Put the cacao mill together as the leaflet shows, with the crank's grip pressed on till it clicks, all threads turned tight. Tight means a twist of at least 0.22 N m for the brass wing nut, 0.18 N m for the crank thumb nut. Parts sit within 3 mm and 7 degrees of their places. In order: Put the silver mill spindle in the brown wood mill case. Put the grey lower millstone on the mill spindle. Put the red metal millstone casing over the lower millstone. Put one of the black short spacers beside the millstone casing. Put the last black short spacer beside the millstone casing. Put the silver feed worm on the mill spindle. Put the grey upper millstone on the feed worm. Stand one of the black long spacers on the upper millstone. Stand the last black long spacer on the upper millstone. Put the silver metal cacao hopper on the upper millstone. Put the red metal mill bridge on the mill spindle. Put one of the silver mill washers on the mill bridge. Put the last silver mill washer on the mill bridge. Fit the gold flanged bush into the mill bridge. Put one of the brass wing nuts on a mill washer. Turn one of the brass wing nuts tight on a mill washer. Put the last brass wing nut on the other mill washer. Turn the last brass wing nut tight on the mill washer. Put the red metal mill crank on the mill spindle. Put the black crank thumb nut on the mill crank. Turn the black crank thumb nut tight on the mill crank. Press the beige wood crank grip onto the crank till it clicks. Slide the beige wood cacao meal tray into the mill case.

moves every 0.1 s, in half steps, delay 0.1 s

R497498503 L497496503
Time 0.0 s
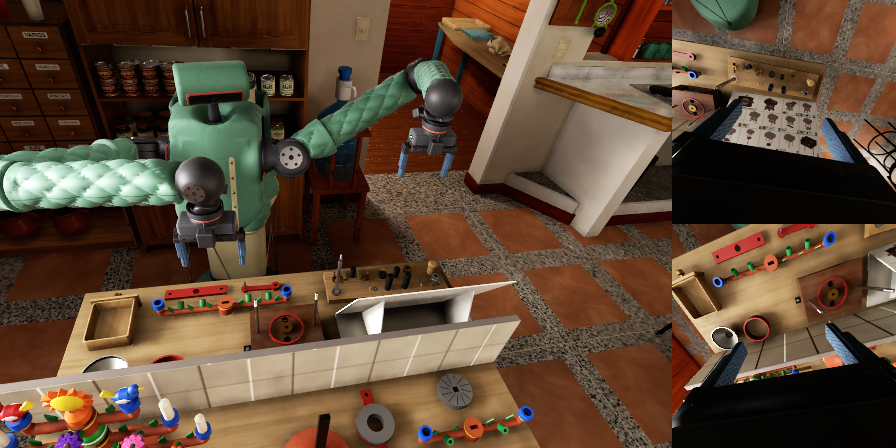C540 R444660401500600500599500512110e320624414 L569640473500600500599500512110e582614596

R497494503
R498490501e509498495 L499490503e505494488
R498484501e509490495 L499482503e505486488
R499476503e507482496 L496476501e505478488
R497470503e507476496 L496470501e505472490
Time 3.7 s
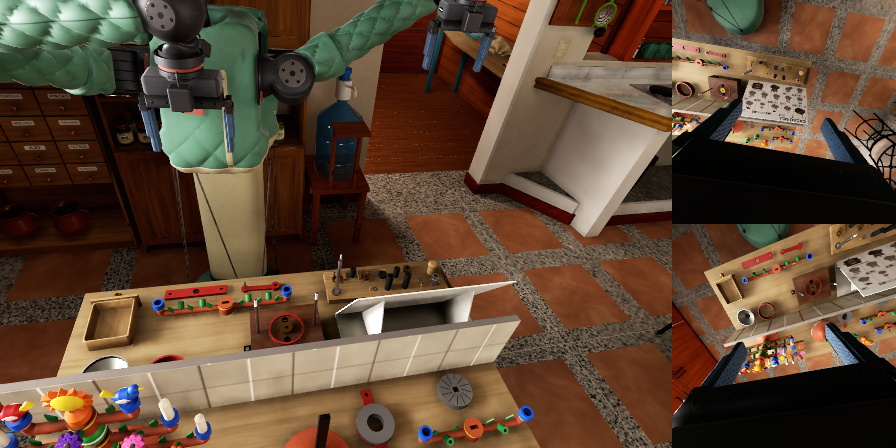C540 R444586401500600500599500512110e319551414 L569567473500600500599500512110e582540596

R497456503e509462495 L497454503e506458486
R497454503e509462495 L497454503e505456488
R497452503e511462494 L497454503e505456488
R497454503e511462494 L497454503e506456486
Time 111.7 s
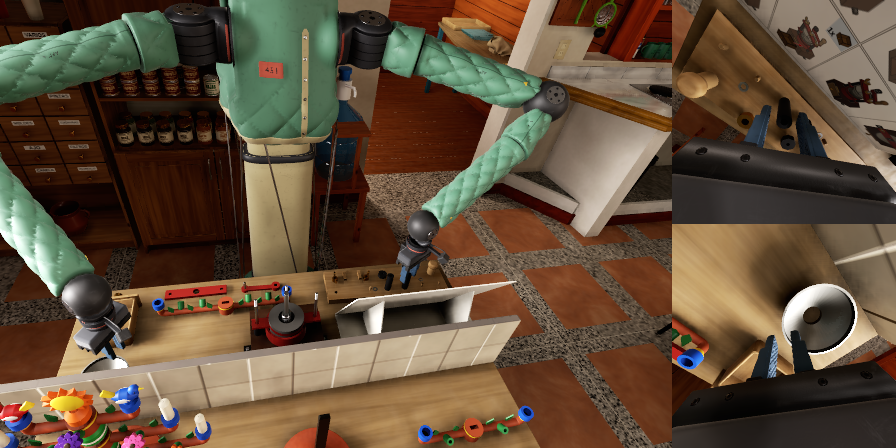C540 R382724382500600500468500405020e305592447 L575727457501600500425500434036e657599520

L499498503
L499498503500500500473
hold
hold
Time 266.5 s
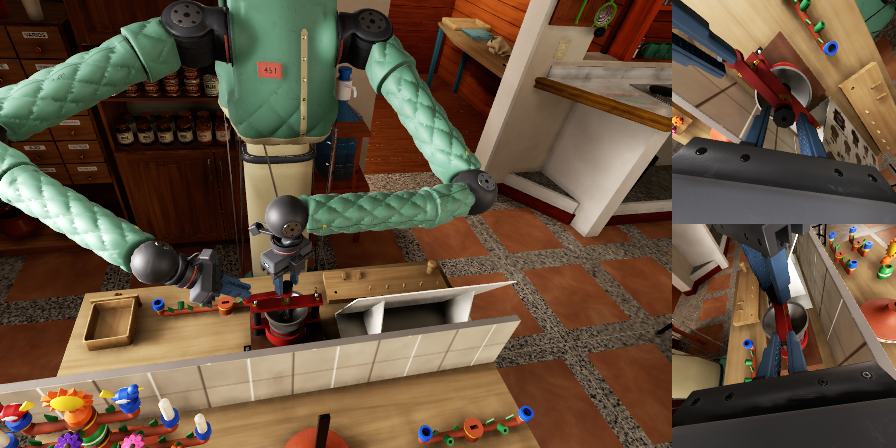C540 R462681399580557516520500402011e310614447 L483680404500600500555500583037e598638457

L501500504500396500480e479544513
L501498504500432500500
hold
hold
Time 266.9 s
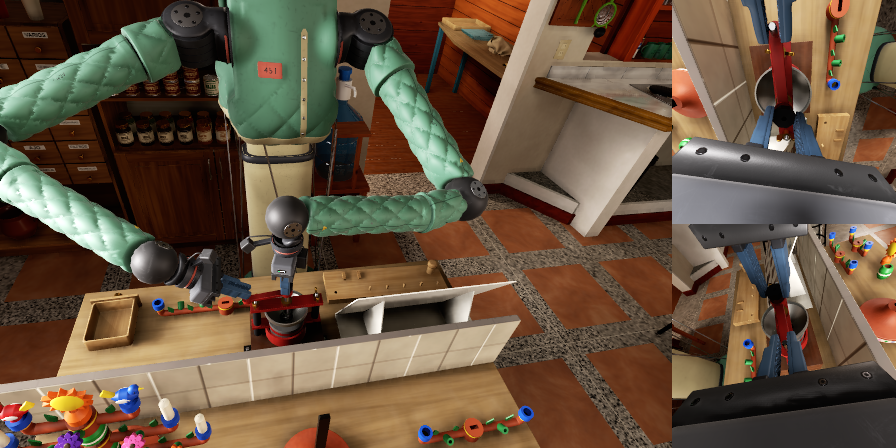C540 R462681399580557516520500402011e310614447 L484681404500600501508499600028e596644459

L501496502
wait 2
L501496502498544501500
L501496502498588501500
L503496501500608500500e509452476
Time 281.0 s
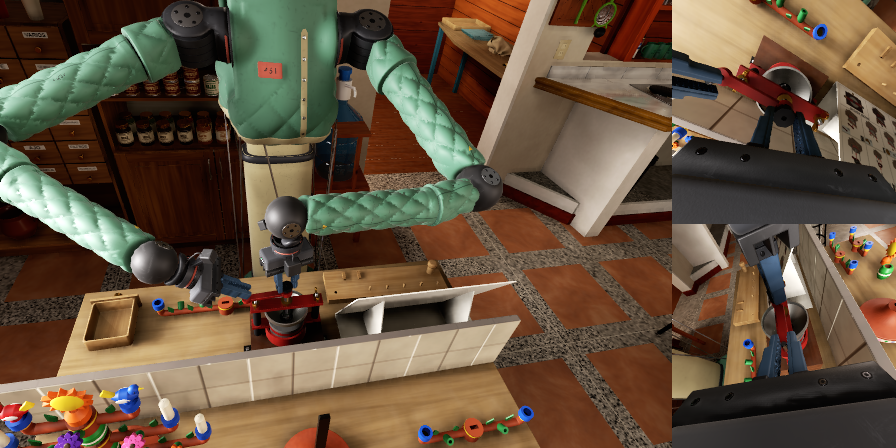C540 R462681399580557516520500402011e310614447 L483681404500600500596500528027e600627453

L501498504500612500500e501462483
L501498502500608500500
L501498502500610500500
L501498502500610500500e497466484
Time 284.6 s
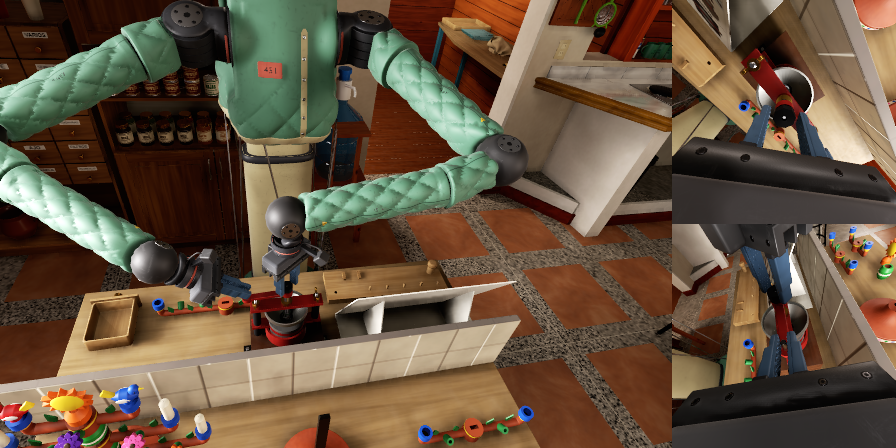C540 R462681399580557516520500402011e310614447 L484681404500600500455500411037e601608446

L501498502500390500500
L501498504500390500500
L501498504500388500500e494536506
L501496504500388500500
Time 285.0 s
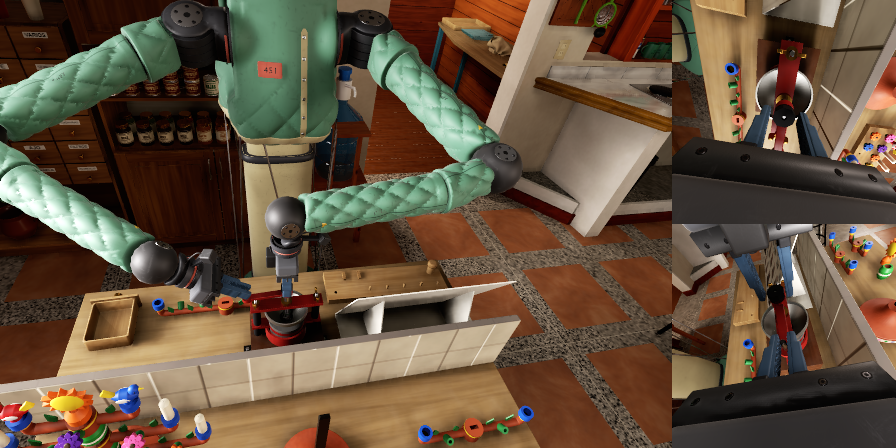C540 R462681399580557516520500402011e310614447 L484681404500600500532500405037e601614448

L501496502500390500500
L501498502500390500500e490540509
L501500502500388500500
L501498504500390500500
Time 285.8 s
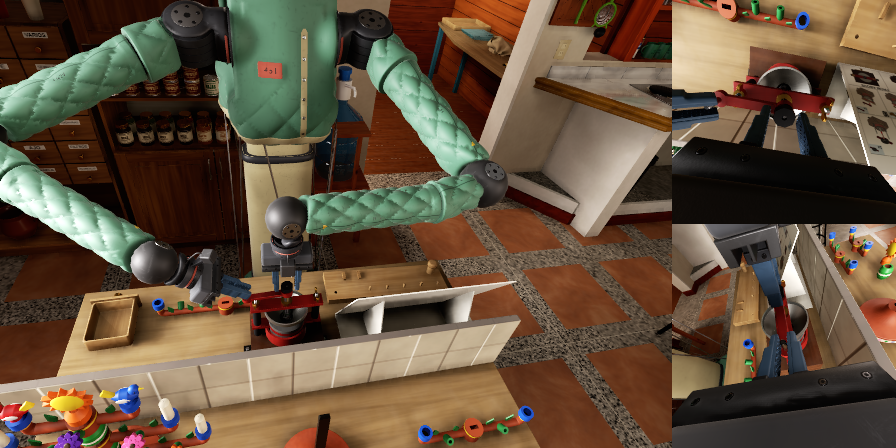C540 R462681399580557516520500402011e310614447 L484681404500600501594499534037e599630454

L501498502500390500500e485544513
L501498502500388500500
L503496501498388501500
L501500504498394501500e481544514
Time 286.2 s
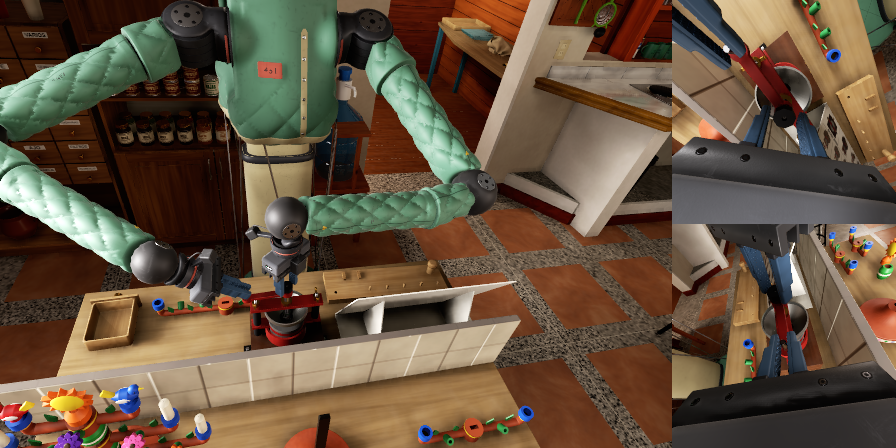C540 R462681399580557516520500402011e310614447 L483681404500600501543500590037e597640457

L503498503500432500500
L501496504500476500500
hold
L501498504500500500480
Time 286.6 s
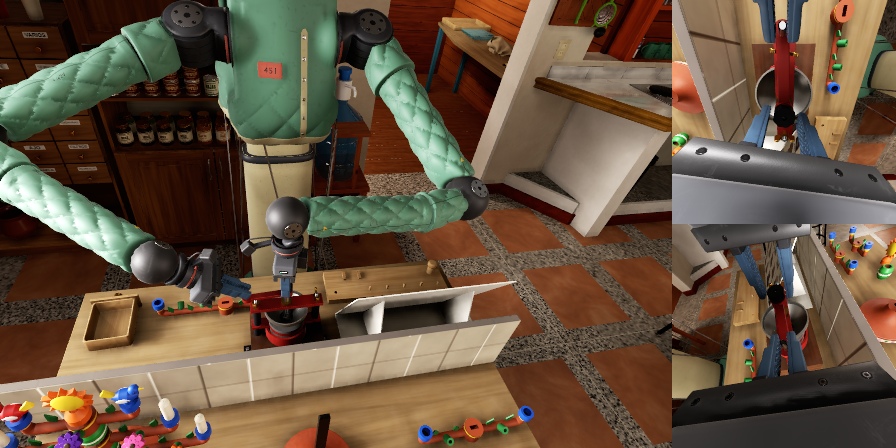C540 R462681399580557516520500402011e310614447 L483681404500600500503500600037e596643459

hold
hold
hold
hold
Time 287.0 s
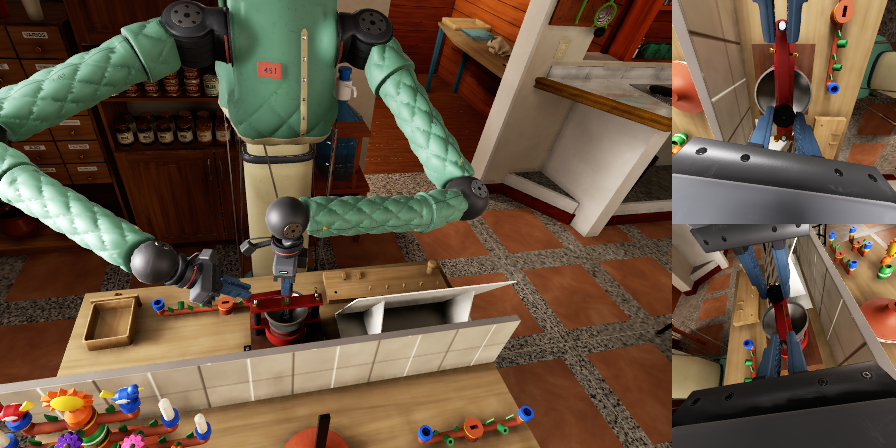C540 R462681399580557516520500402011e310614447 L484681404500600501503499600027e596643459

hold
L501498502498544501500
L501498502498588501500
L503498501500608500500e507452477
L503498501500612500500
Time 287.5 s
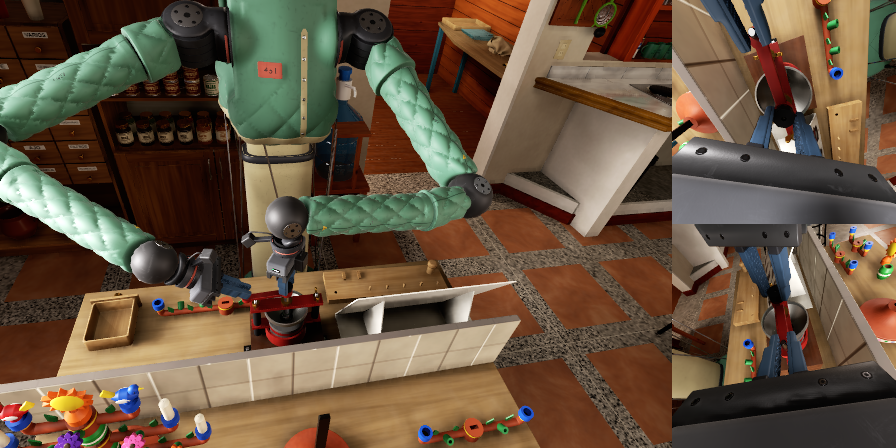C540 R462681399580557516520500402011e310614447 L483681404500600500551500586027e598637456

L503496501500610500500
L501496504500610500500e503456478
L501496502500610500500
L501498502500610500500
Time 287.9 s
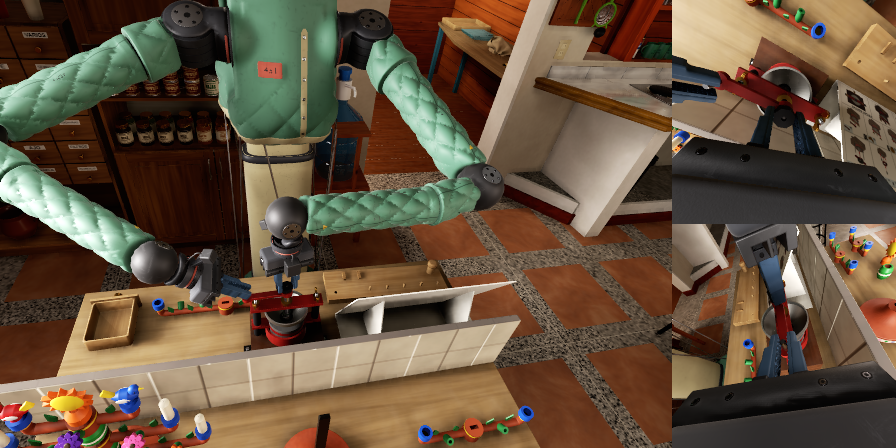C540 R462681399580557516520500402011e310614447 L483681404500600501597500525027e600628453

L501496502498612501500e498460482
L501496502498612501500
L501496502500612500500
L501498504500610500500
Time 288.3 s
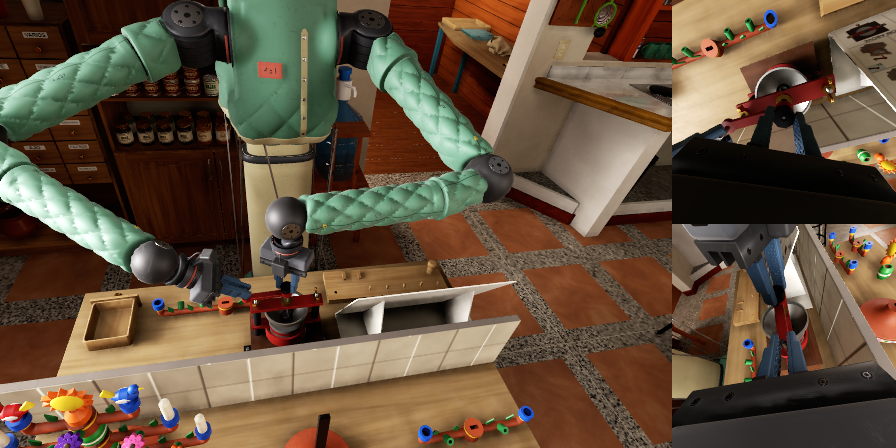C540 R462681399580557516520500402011e310614447 L483681404500600501585500448027e601620450

L501498504498610501500e498464486
L503496503498610501500
L503496501500610500500
L501496502500610500500
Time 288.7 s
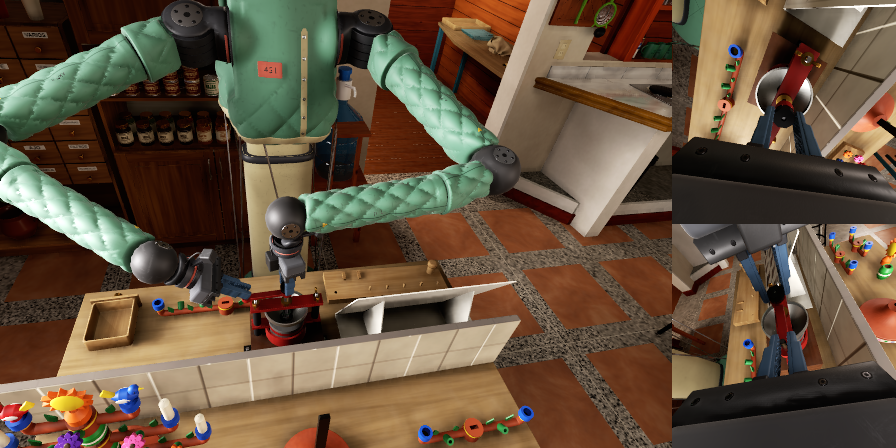C540 R462681399580557516520500402011e310614447 L484681404500600500524500403027e601612448

L501496502500612500500e491468484
L501498504498610501500
L501498504498612501500
L501496504498614501500e492472488
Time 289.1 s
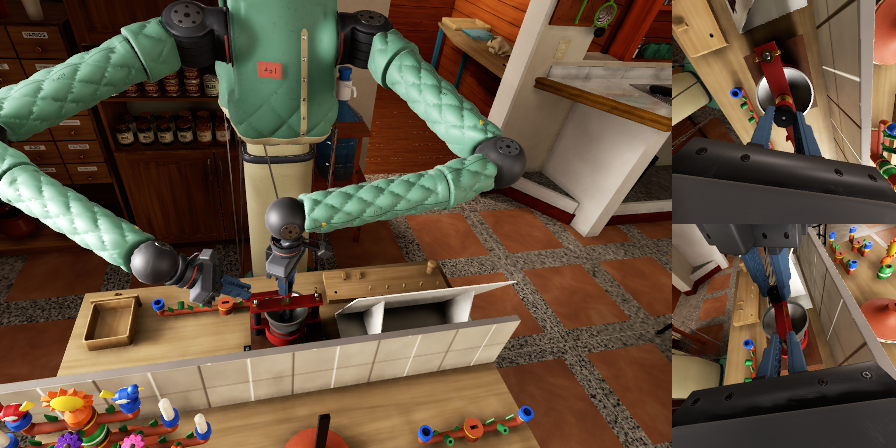C540 R462681399580557516520500402011e310614447 L483681404500600500447500415027e601606446

L501496502500612500500
L503498501500604500510
L503496501498568501500
hold
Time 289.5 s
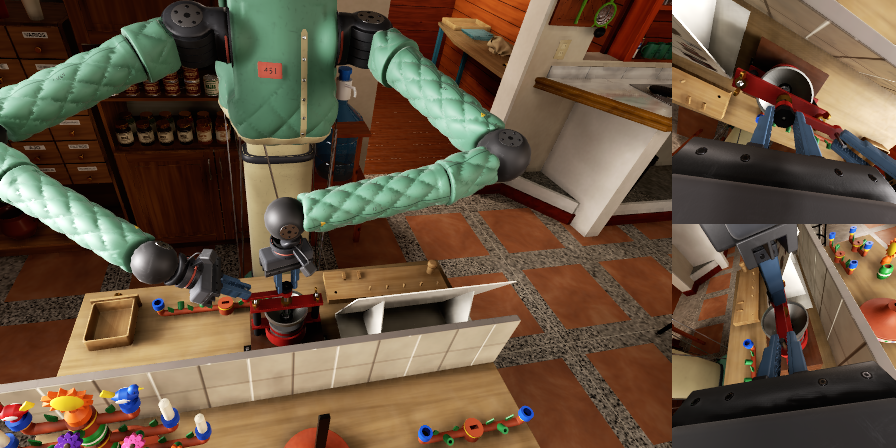C540 R462681399580557516520500402011e310614447 L483681404500600500406501467028e600601444

L501496504498504501500
L501498504500494500500
L501498502500466500500e495506497
L503498501500434500500
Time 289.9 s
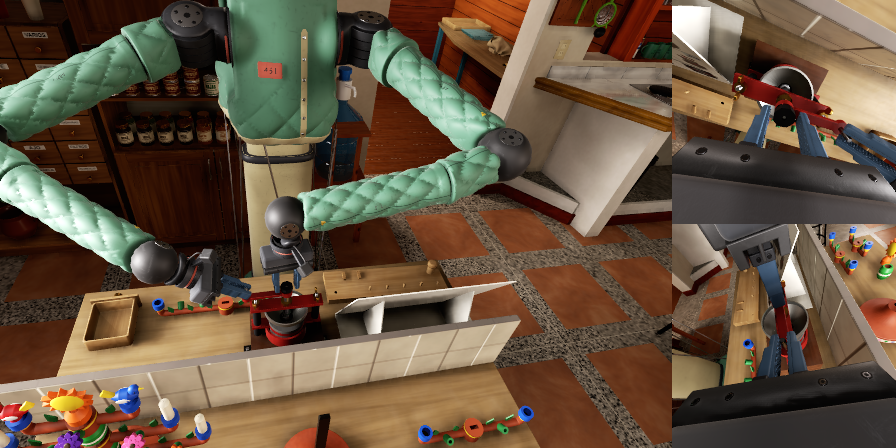C540 R462681399580557516520500402011e310614447 L483681404500600500408500460037e600601444

L503496501500418500500
L501498504500414500500
L501498504500414500500
L501498504500420500500
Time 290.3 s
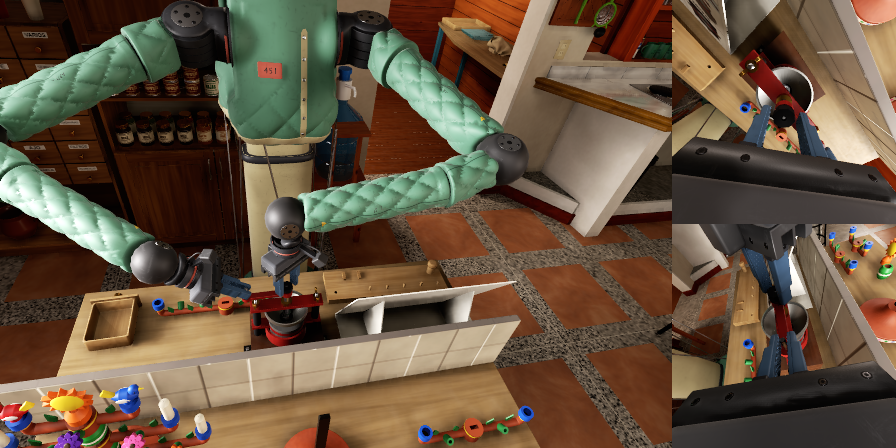C540 R462681399580557516520500402011e310614447 L483681404500600500447500415037e601606446

L501498504500448500500e494514500
L501498502498480501500
hold
L501498504500500500480
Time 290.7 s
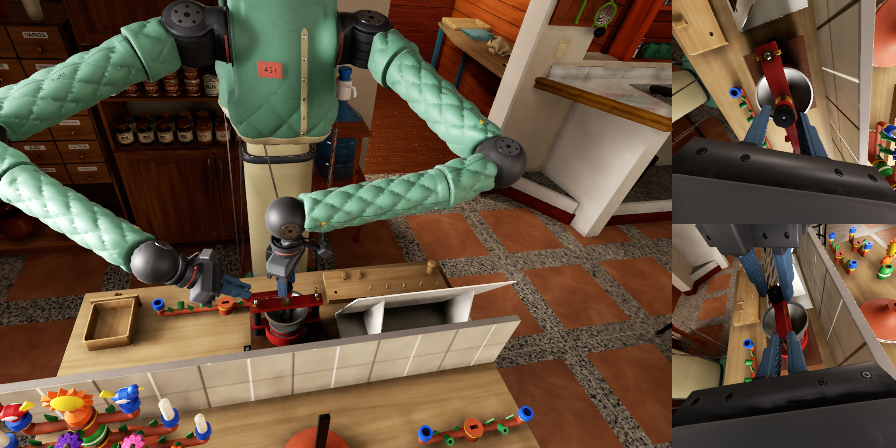C540 R462681399580557516520500402011e310614447 L483681404500600500468500405037e601607446

hold
hold
hold
hold
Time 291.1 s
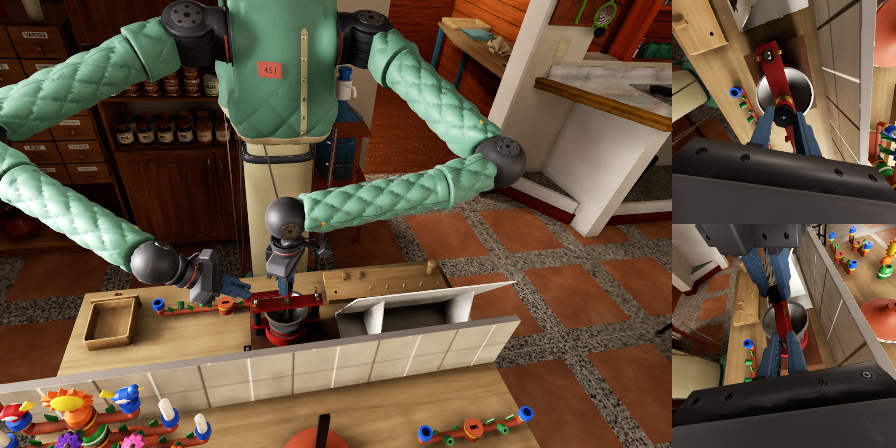C540 R462681399580557516520500402011e310614447 L483681404500600500468500405028e601607446

hold
L501496502500536500500
L501496502500570500500
L501496502500586500500
L503496503498586501500e493476490
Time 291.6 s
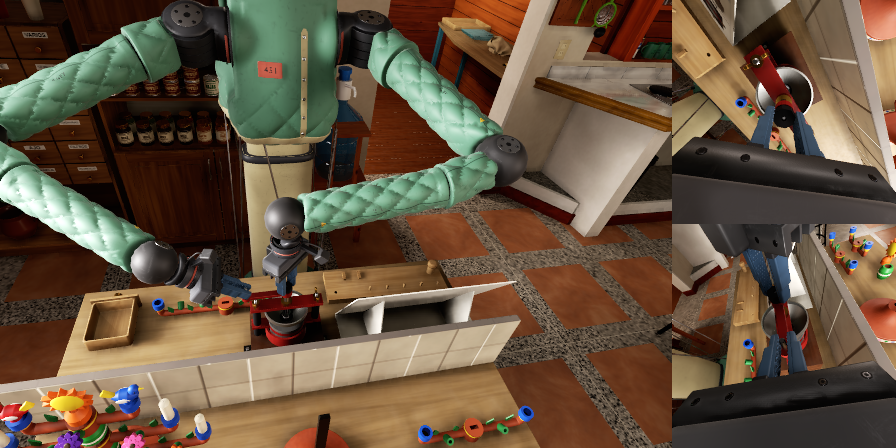C540 R462681399580557516520500402011e310614447 L483681404500600500434501425027e601605445

L503496503498588501500
L503496503500586500500
L501496504500580500500
L501496504500572500500
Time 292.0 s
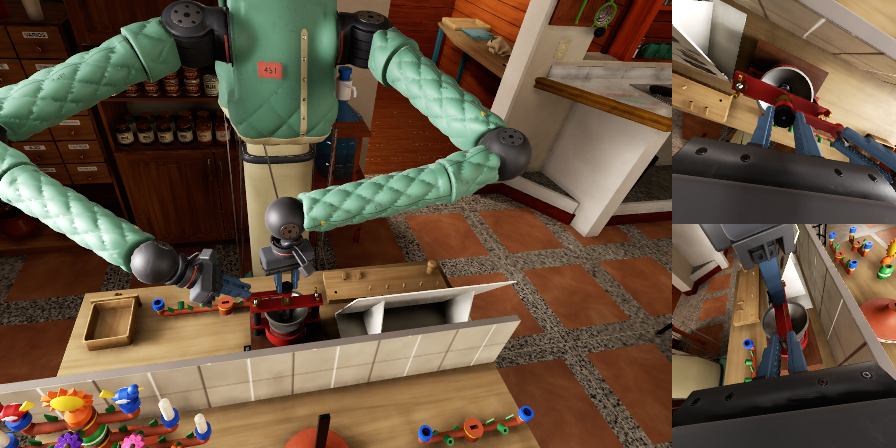C540 R462681399580557516520500402011e310614447 L483681404500600500403500476027e600600444

L501496504500562500500
L501496504500552500500
L501496504500532500500
R503496503 L501498504500488500500
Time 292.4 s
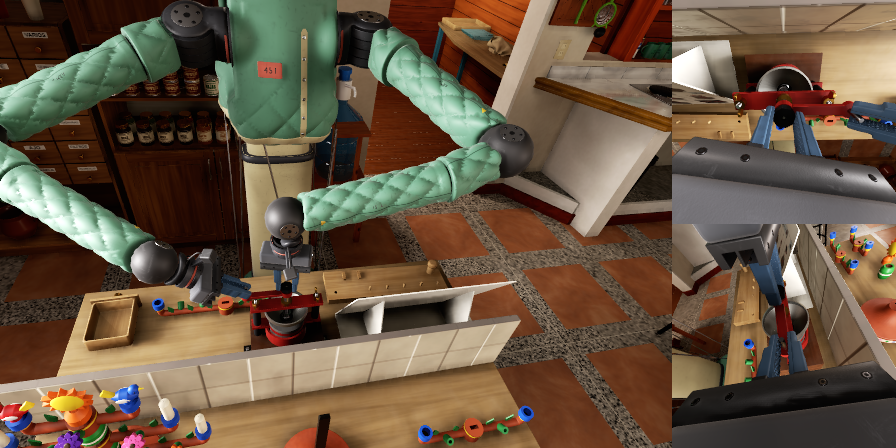C540 R462681399580557516520500402012e310614447 L483681404500600500400500510027e600598443

hold
L503496501
R501498504
hold
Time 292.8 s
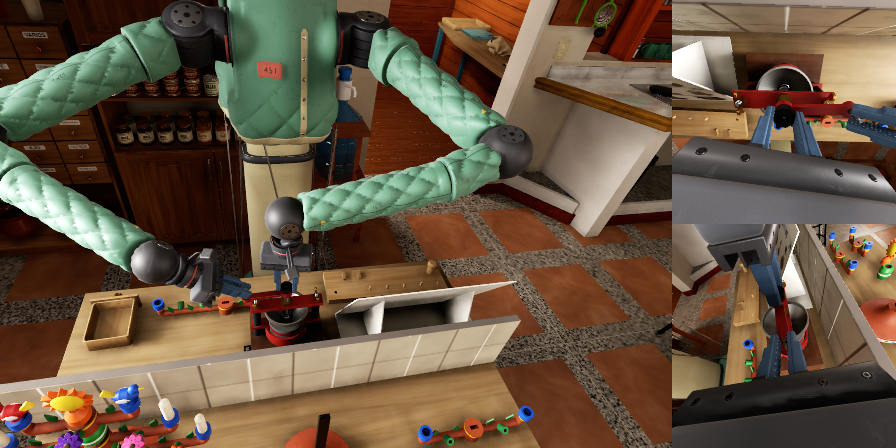C540 R462681399580557516520500402011e310614447 L483681404500600500400500501027e600599444

L501498502500498500510
hold
hold
L503496503
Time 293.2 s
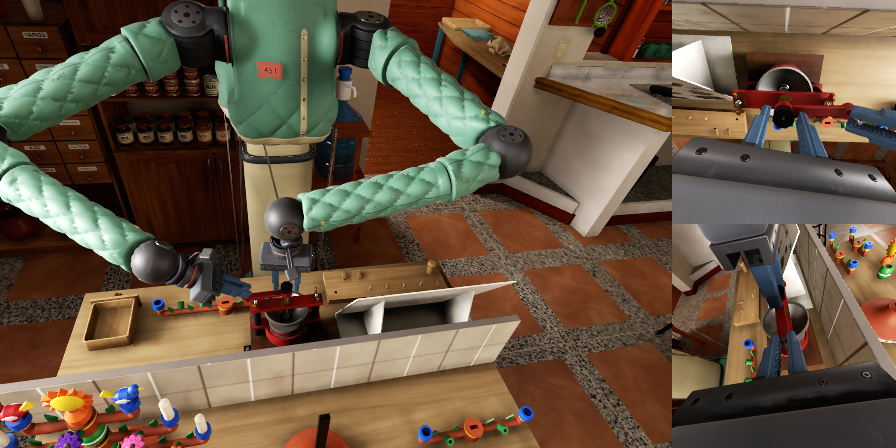C540 R462681399580557516520500402011e310614447 L483681404500600500400500500037e600599444

L503496503498484501500
L501496504498444501500
L501498504500408500500e497526503
L501498502500390500500
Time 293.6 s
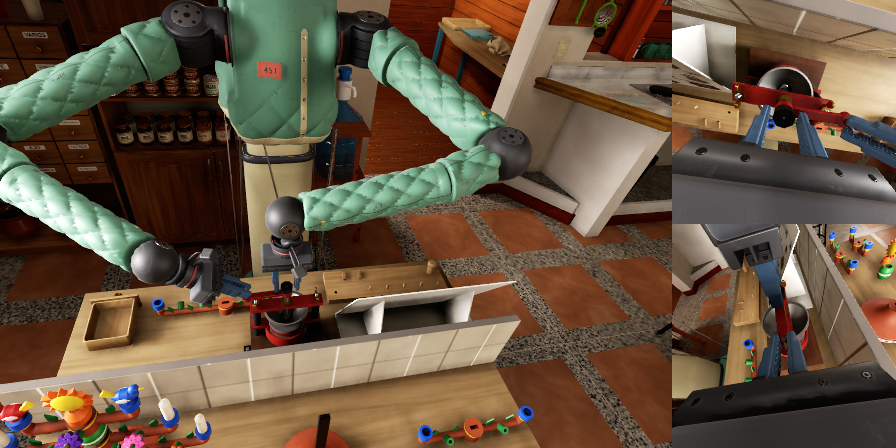C540 R462681399580557516520500402011e310614447 L483681404500600500406500466037e601602444

L503496501500388500500
L501500504500390500500e497532505
L503496501498388501500
L501498504498390501500
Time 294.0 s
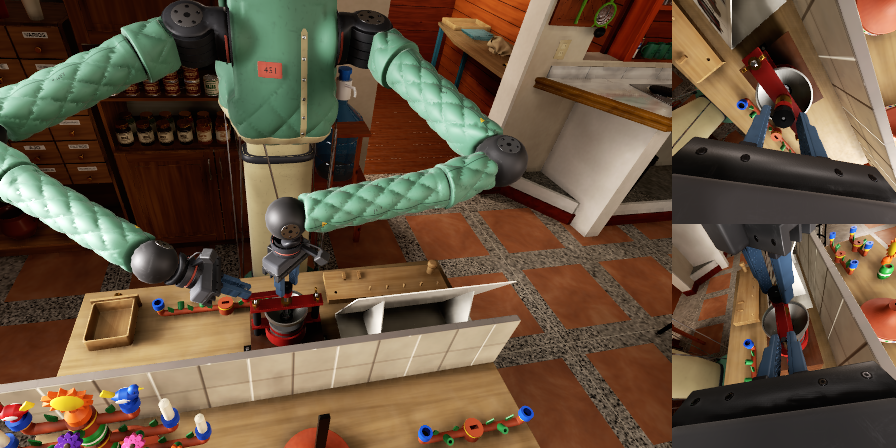C540 R462681399580557516520500402011e310614447 L484681403500600500459500409037e601607446

L501498504500406500500
L501498504500446500500
hold
hold
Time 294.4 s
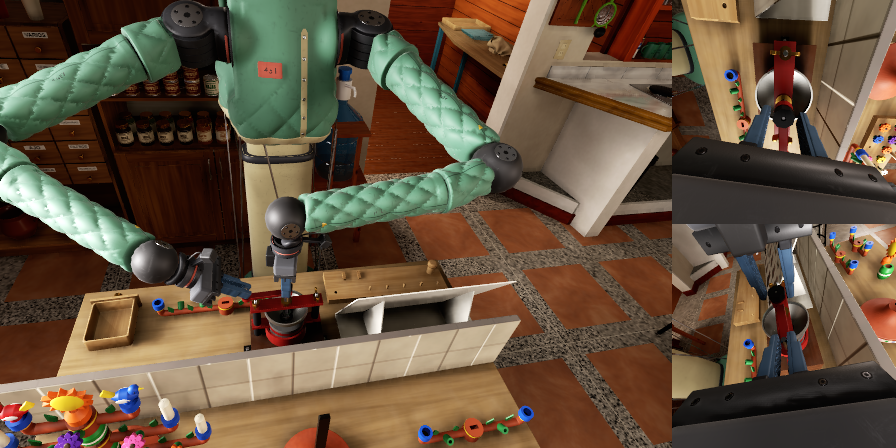C540 R462681399580557516520500402011e310614447 L484681404500600500502500400037e601612447

L501498502500500500480
hold
hold
hold
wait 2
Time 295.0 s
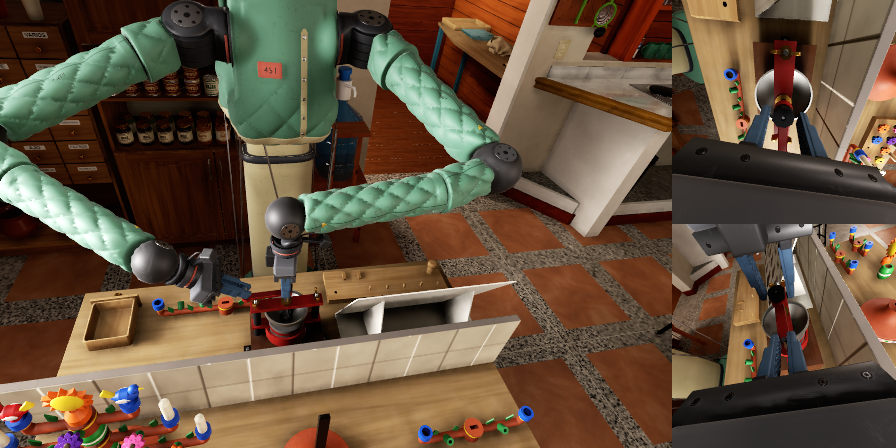C540 R462681399580557516520500402011e310614447 L483681404500600500502500400032e601612447

hold
hold
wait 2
L503496503500546500500e495482491
L501496504500592500500
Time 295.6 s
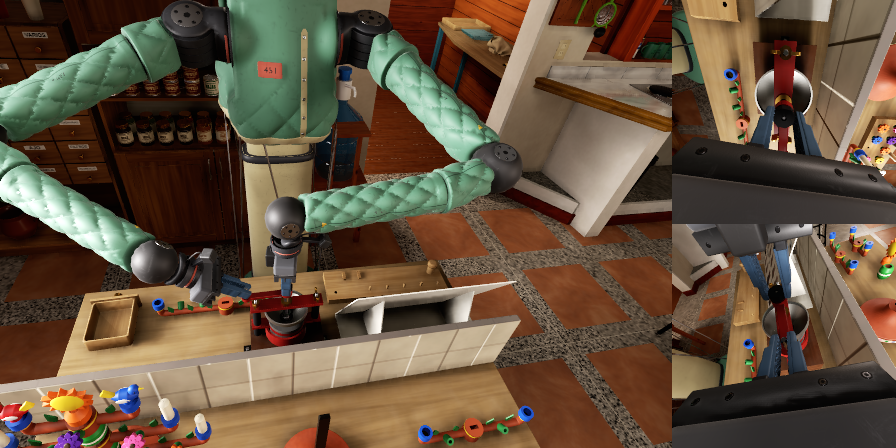C540 R462681399580557516520500402011e310614447 L484681404500600500491500400027e601610447

L501496504500614500500
L501496504500616500500
L501496504500616500500e489470487
L501496504500610500500
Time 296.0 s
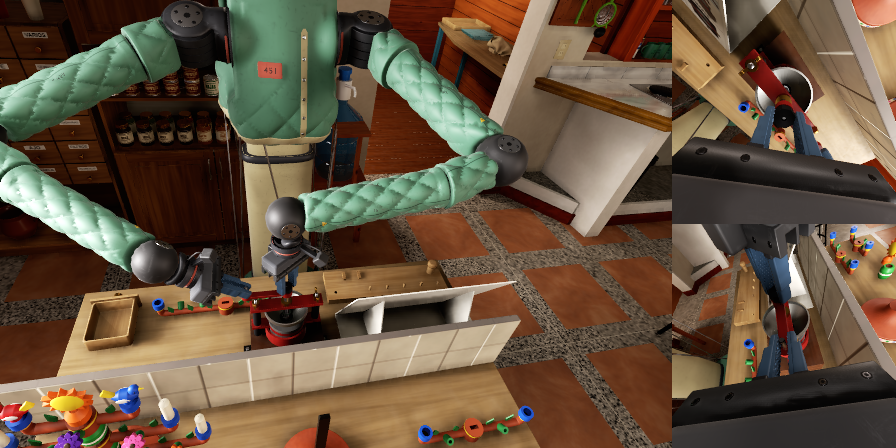C540 R462681399580557516520500402011e310614447 L483681404500600500422500438027e601604445

L501496504500580500500
L501496504500548500500
L503496503500530500500
L503496503500524500500
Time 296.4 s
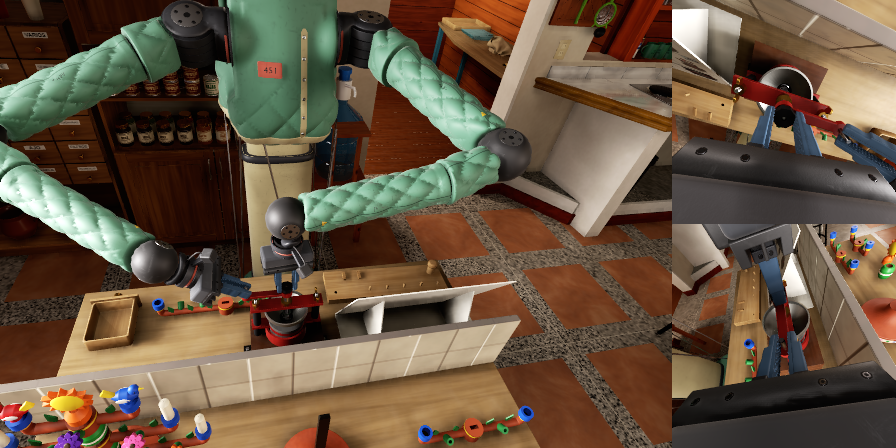C540 R462681399580557516520500402011e310614447 L483681404500600500403500474027e601601444

L503496503500524500500
L501496504500524500500
L501496504499522498500
L501496504499520498500
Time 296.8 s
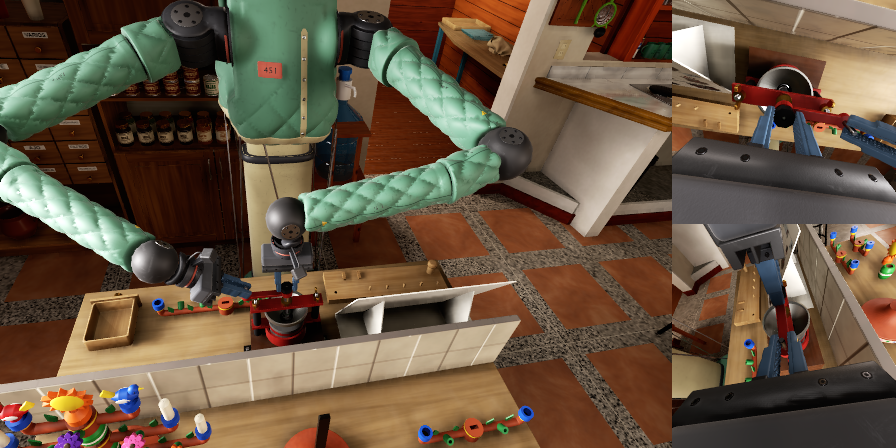C540 R462681399580557517520500402012e310614447 L483681404500600500401500489027e601600444

L501496504500520500500
L503496503500518500500
L503496503500518500500
L501496504500518500500
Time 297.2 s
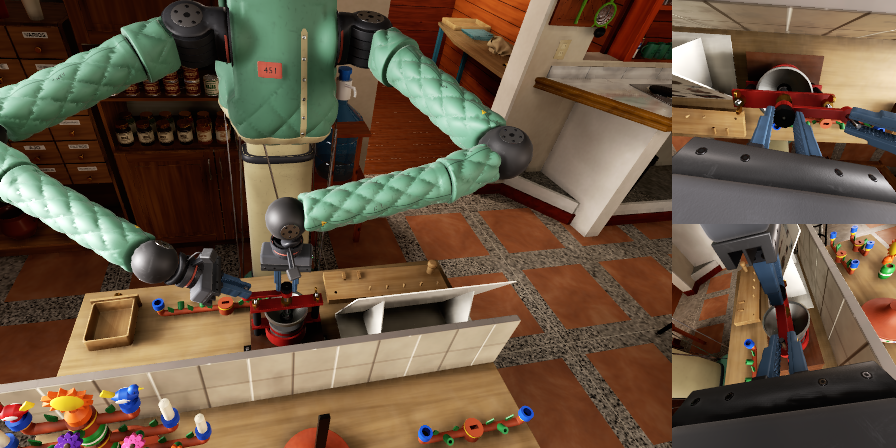C540 R462681399580557517520500402012e310614447 L483681404500600500400500500027e600599444

hold
L501496504500506500500
hold
hold
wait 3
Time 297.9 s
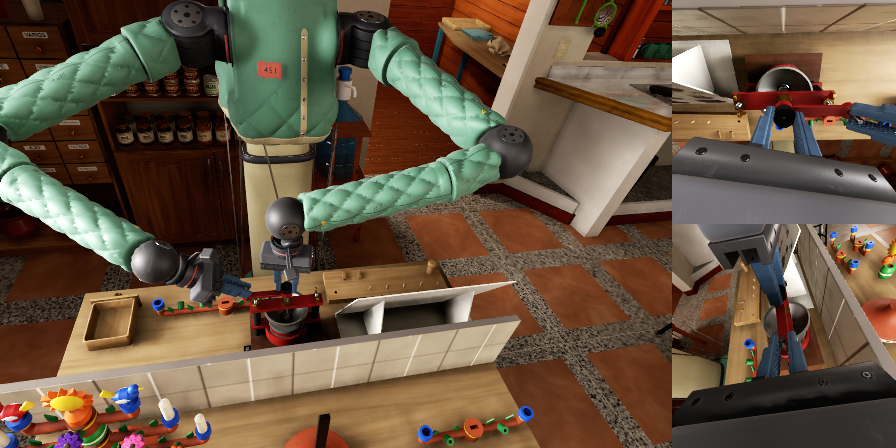C540 R462681399580557517520500402012e310614447 L483681404500600500400500505027e600599444

R501496504500500500500
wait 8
R501496504500500500515 L503496503500502500513
hold
hold
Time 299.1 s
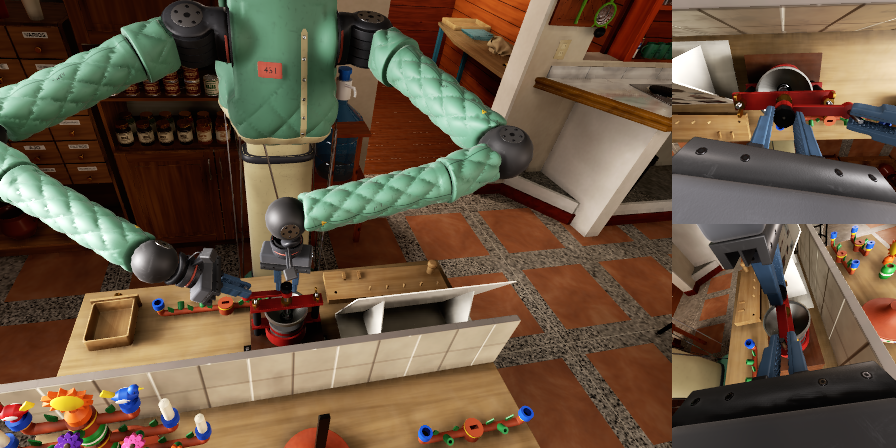C540 R462681400580557517520500402014e310614447 L484681404500600500400500506027e601599444

hold
L501496502
hold
R503488501 L501492502
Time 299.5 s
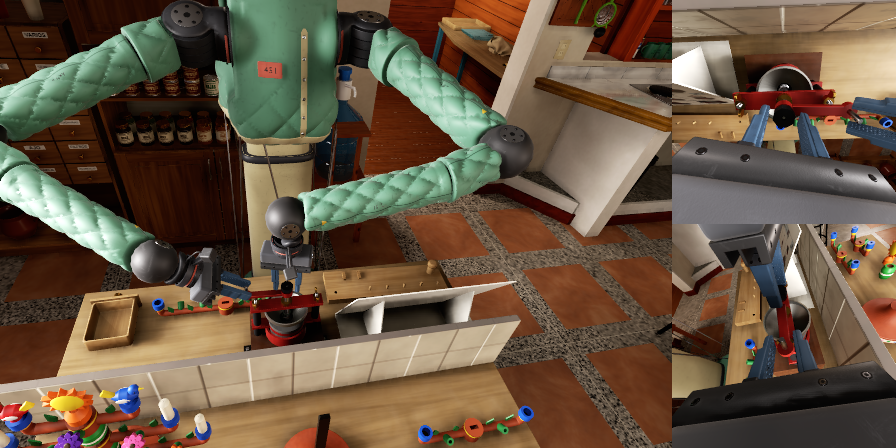C540 R462681400580557517520500402026e310614447 L483681404500600500400500506040e600599444

R503472503 L501480504500498500500
R497460505 L506472506500496500500
R490460507499500503500 L514472510
R470478512497500509500 L529478520500498500500
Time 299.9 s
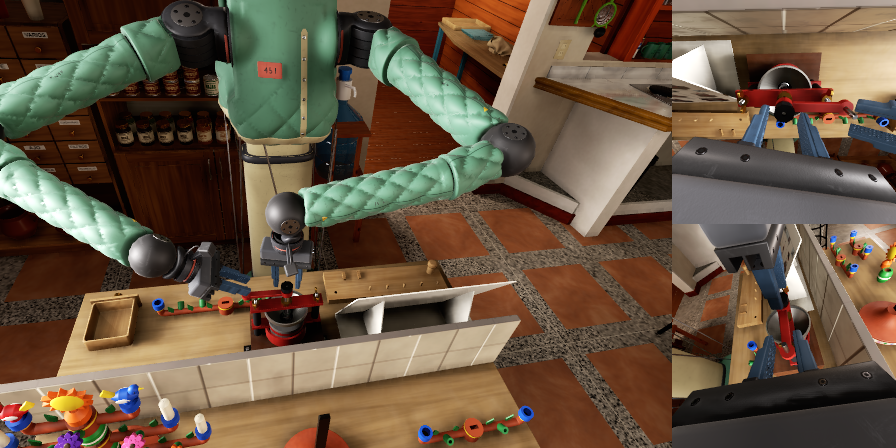C540 R461675400580557517520500402026e308611448 L485677404500600500400500505040e602597444

R447504517497498516500 L551482534500498500500
R423522522496498520504 L573492546500496500506
R405534526495500525500 L587506554500494500500
R394544530494500527500e462468544 L595520562500494500500e578504565
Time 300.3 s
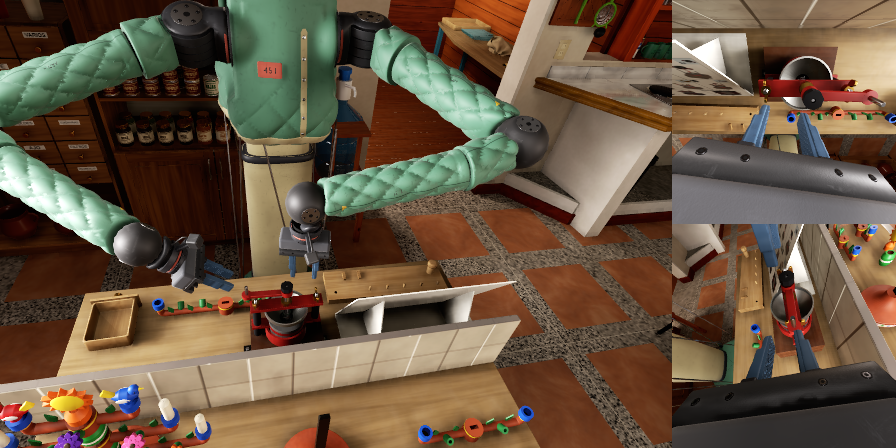C540 R446678404572568515521500402030e301605455 L498676412500600500400500502043e615596454

R382556531493498530500e462470546 L605530567500494500500e582506579
R374562532493498532500e463474550 L610536570500494500500e583510589
R368562534494498533500 L615542570500492500500e584514599
R371558535493498536500 L613544571500492500500e578508601
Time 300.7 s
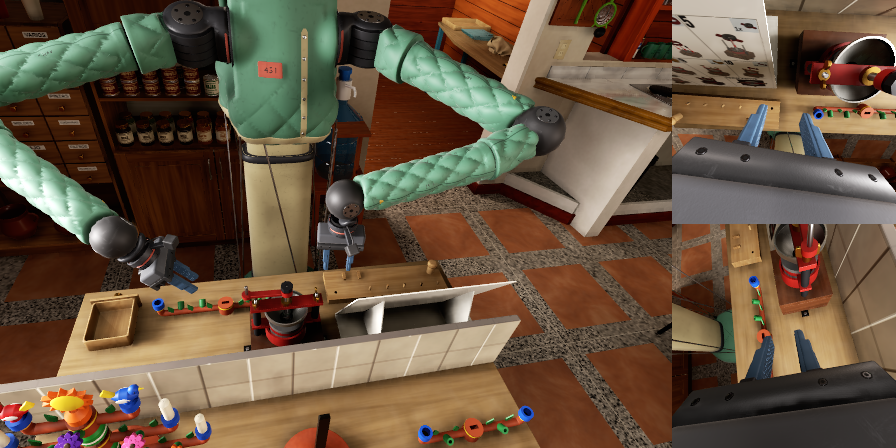C540 R420691410555582512522500402030e292598468 L520684426500600500400500497046e633597473

R372556534492498534500 L610542570500494500500
R372556533492500534500 L612542569502494499500
R369554531494500533500 L612542569502494499500
R370554533494498533500 L611544572500494500500
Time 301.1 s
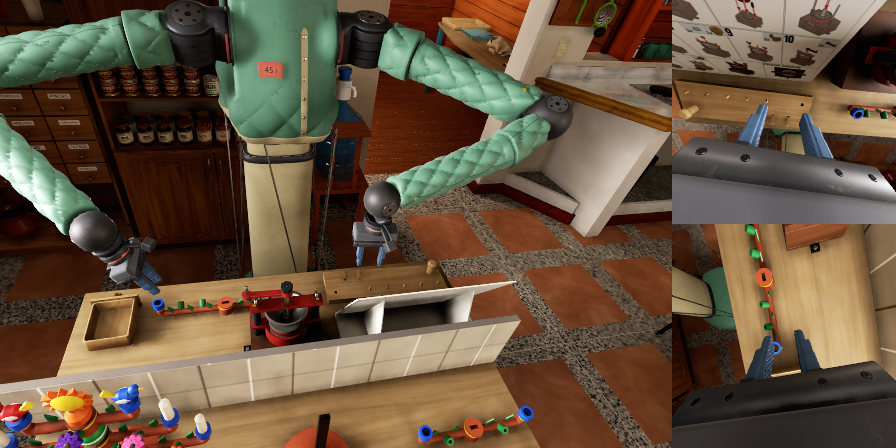C540 R393703417534594508522500402030e285593481 L543693440500600500400500492046e648598497

R370554533492498534500 L610542570500494500500
R378558531491498532500 L610542570500492500500e543488616
R383564529493500532500 L612542567500492500500
R400560523494500527500 L613544571500494500500
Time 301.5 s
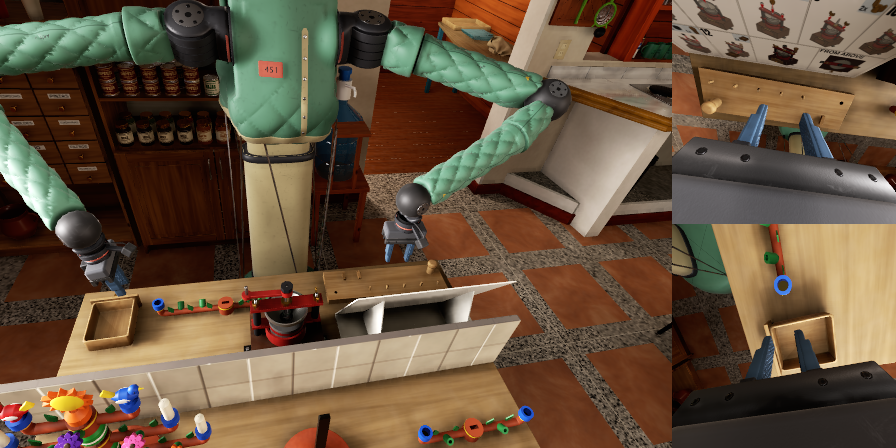C540 R367715423512599503523500403030e281590490 L566702454499600500401499487046e659596524

R428542519495500518500 L610544570499494498500
R449528512496500514500 L610548570499492498500
R466524511497500509500 L607554565500494500500
R482516508498500507500 L589548554500496500500
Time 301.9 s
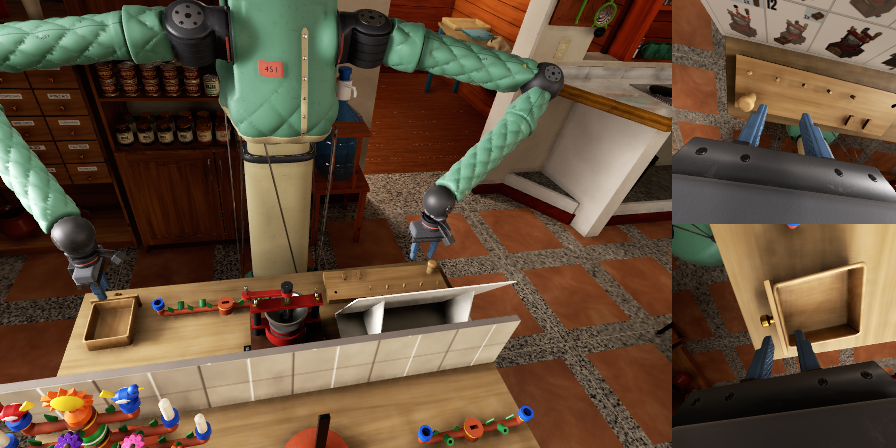C540 R355723426502600500523500403030e281589492 L588712468500600500401500483046e663593548

R490508503 L566538542500496500500
L543524528
L529520520500498500500
L521514514
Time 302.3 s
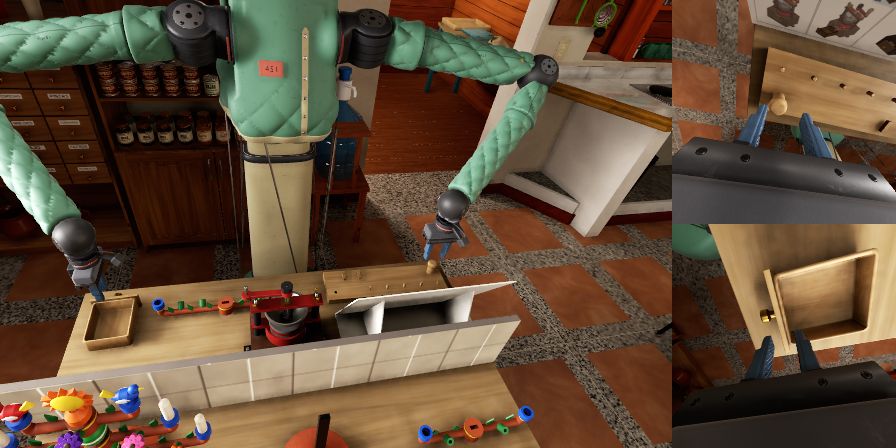C540 R354724426500600500523500403030e281590491 L599719475499600500402499481046e663592556

hold
hold
hold
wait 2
R499498503 L498500501
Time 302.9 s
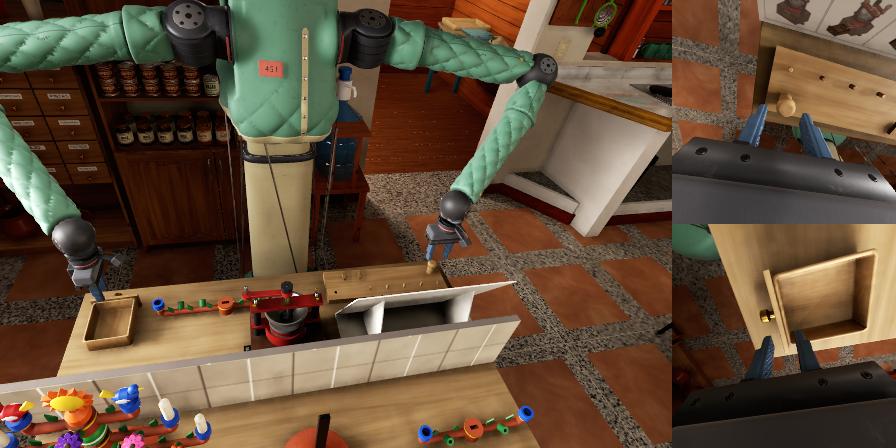C540 R354724426500600500523500403030e281590491 L600720475499600500402499481046e663592557

hold
L498498501
hold
hold
hold
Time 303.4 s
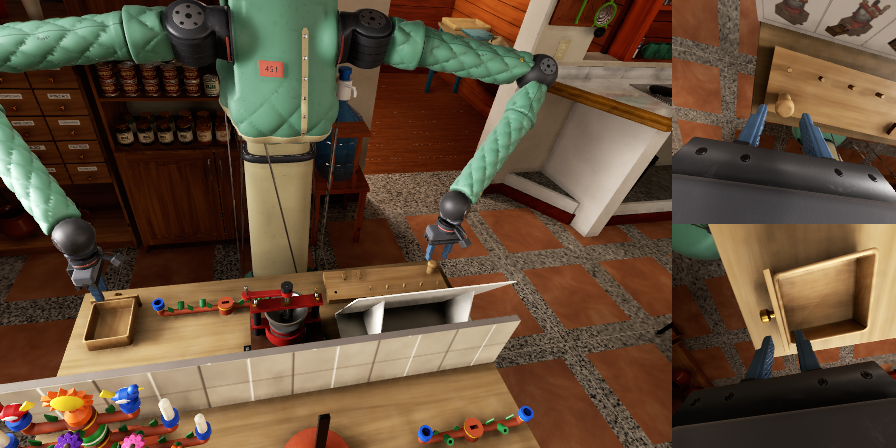C540 R354724426500600500523500403030e281590492 L599720475499600500402499481046e663592557

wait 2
L497526505e500506473
L496550508
R500498500 L497554505
L499538504
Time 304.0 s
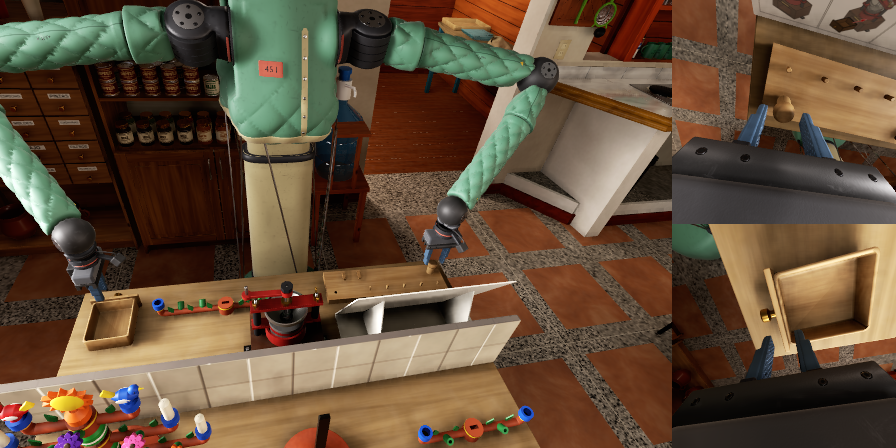C540 R354725426500600500523500403030e281590492 L599728476499600500402500481046e663595552

L501518502
L501504504499500498500
hold
L499498503500500500475
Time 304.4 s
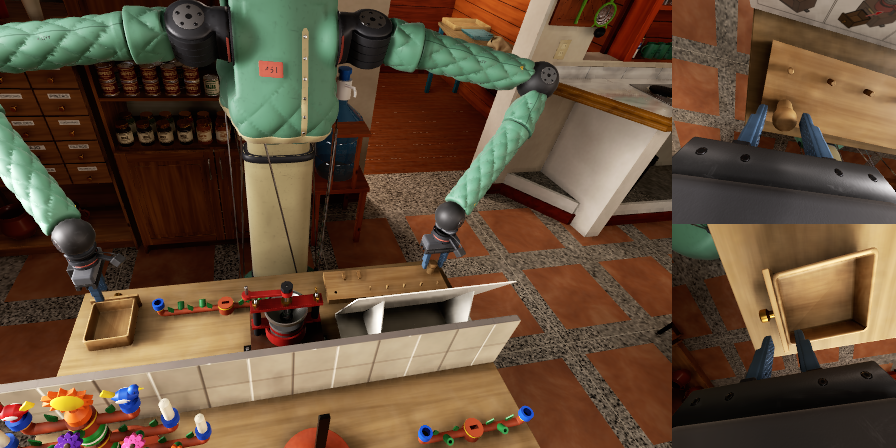C540 R354724426500600500523500403030e281590492 L599730476500600500402500481046e662596551

hold
L500498500
hold
hold
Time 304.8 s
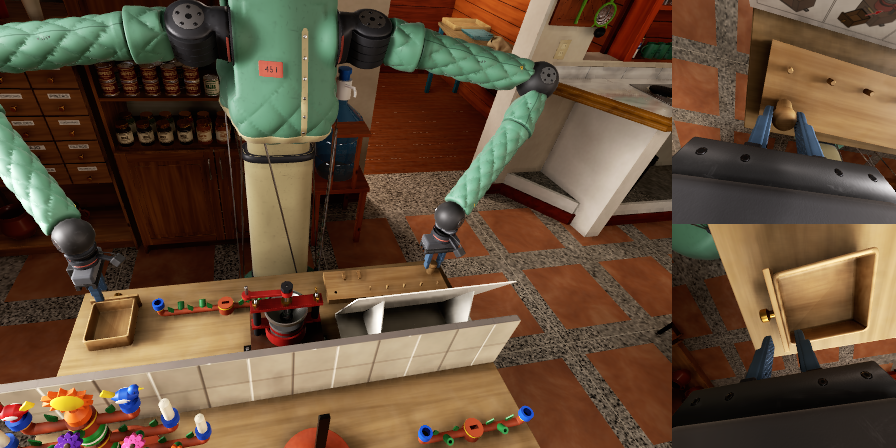C540 R354725426500600500523500403030e281590492 L599730476500600500402500481030e662596550

hold
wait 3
L501482502
L499466503
L494454500
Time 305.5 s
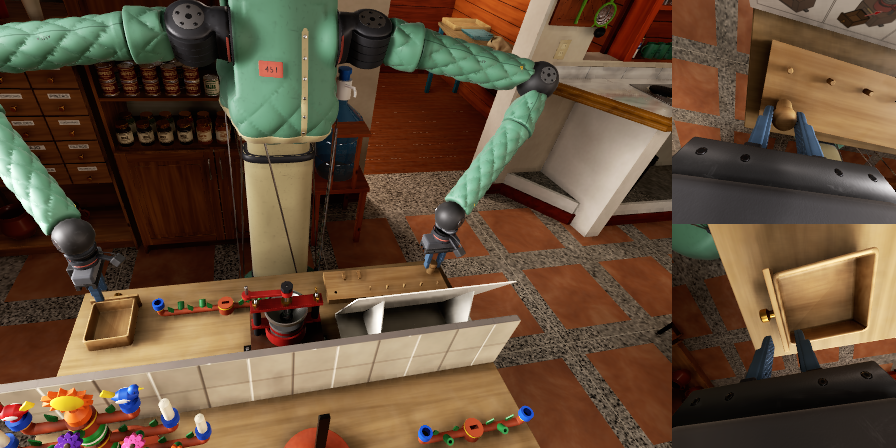C540 R354725426500600500523500403030e281590492 L599728476500600500402500481030e663595552

L486448494
L463438482
L440430469
L424432459
